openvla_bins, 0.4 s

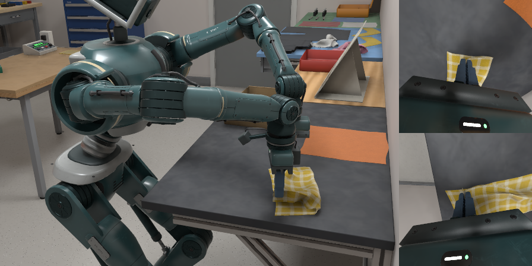R 193 141 1080, 4 93 37, 7 -37 92, 2. L 243 72 1245, 3 93 38, 99 2 -12, 2. Base. Camera 1358, -4 -93 -37

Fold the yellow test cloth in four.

119 136 124 128 128 128 5 118 135 123 128 128 128 5 128 128 128
